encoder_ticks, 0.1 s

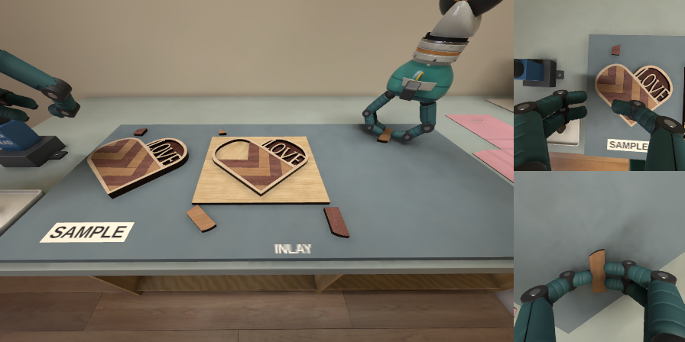R joints 69 56 -68 78 82 -78 -14, 526 -294 18, 0 1 -100, 66 75 0, 14, tips 0 -17 130, 12 13 131, -12 14 131. L joints 71 86 -72 128 -113 69 -25, 424 306 119, 34 5 -94, 0 -100 -6, 30, tips 0 24 130, 12 -23 130, -12 -23 130. Torso joints 481. Base. Head 0 45. Camera 189 0 238, 71 0 -71, 0 -100 0
2830,2690,1276,2933,2979,1165,1892,14,0,-17,130,12,13,131,-12,14,131,2857,3023,1233,3505,761,2836,1760,30,0,24,130,12,-23,130,-12,-23,130,481,0,0,2048,2048,2561

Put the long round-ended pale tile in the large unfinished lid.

2830,2690,1276,2933,2979,1165,1891,11,0,-16,129,12,12,130,-12,12,130,2857,3023,1233,3505,761,2836,1760,30,0,24,130,12,-23,130,-12,-23,130,481,0,0,2048,2049,2560
